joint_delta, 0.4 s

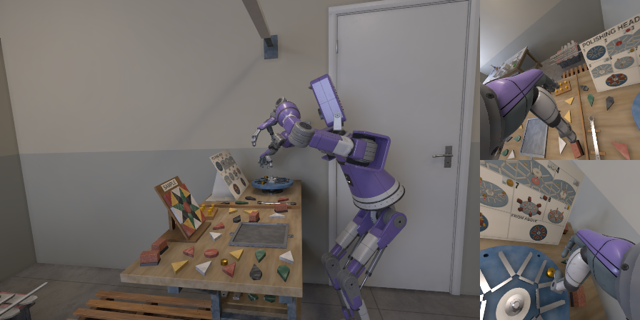R joints 98 97 -64 131 58 -90 88, 395 -441 137, 0 1 -100, 59 -81 0, 19, tips 16 23 107, 17 71 107, 7 43 74, -10 40 66. L joints 134 4 -62 92 66 -115 77, 479 -79 343, 0 0 -100, -100 0 0, 96, tips 15 12 123, 21 -106 124, 4 -106 125, -13 -107 122. Torso joints 394. Base. Camera 819 1392 480, -13 -98 -15, -99 14 -5

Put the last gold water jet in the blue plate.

R500499500499500499500501t500500500i500500500m500500500r500500500 L500501500500500501499500 B507518500
